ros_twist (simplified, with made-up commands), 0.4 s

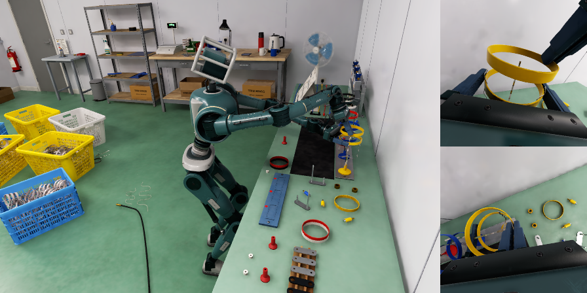R 694 -167 261, 43 -24 -87, -41 -91 5, 4. L 720 -122 200, 77 -63 -10, -63 -77 1, 110. Base. Camera 224 -1456 887, -11 87 -47, 99 9 -6

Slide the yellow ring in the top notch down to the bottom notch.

right_twist: {linear: {x: 0.000, y: 0.000, z: 0.000}, angular: {x: 0.00, y: 0.00, z: 0.00}}
right_gripper: {position: 0.000}
left_twist: {linear: {x: -0.001, y: 0.000, z: -0.005}, angular: {x: 0.00, y: 0.00, z: 0.00}}
left_gripper: {position: 0.100}
cmd_vel: {linear: {x: 0.000, y: 0.000}, angular: {z: 0.000}}
